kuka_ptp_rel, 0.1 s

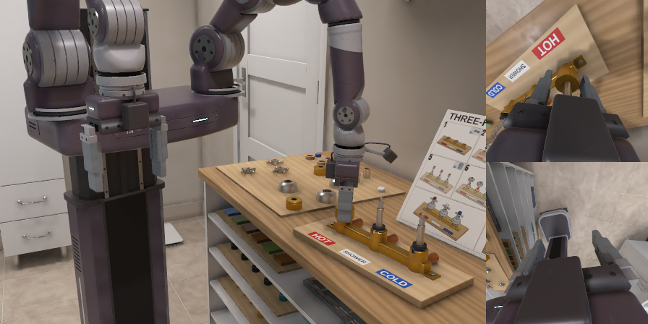R joints 3 8 21 120 0 31 -3, 358 -206 260, 0 0 -100, 0 -100 0, 94. L joints 20 39 34 99 0 8 -164, 374 302 68, -1 0 -100, -59 81 0, 56. Torso joints 845. Base. Camera 1013 -526 491, -74 61 -29, 64 77 -1

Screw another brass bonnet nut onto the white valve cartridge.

R: PTP_REL {A1 0.04, A2 -0.09, A3 0.03, A4 0.11, A5 0.02, A6 -0.07, A7 -0.06}
L: PTP_REL {A1 0.05, A2 -2.31, A3 -0.44, A4 1.59, A5 0.10, A6 1.20, A7 1.82}
